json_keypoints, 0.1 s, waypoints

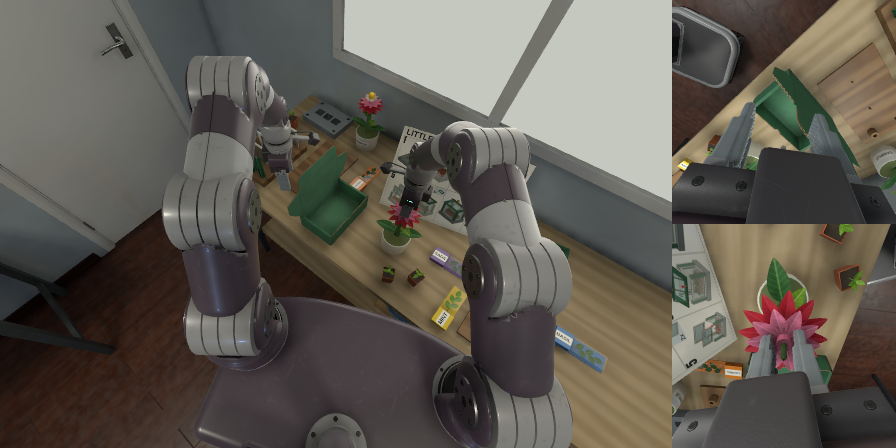R 522 -45 1051, 0 0 -100, -100 9 0, 22. L 489 307 1117, -1 -1 -100, 97 26 -1, 60. Base. Camera 8 20 1794, 48 14 -87, 28 -96 0
{"right": {"points": [522.2, -45.3, 1170.7, 543.0, -47.3, 1050.7, 501.4, -43.6, 1050.7]}, "left": {"points": [490.5, 308.3, 1236.7, 527.9, 317.8, 1116.3, 451.0, 297.1, 1117.1]}, "base": [0.0, 0.0, 0.000]}

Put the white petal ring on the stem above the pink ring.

{"right": {"points": [525.2, -54.7, 1190.7, 545.8, -56.6, 1070.7, 504.2, -53.4, 1070.7]}, "left": {"points": [491.2, 307.0, 1236.5, 528.5, 317.8, 1116.1, 451.6, 297.2, 1116.8]}, "base": [0.1, -0.2, 0.000]}
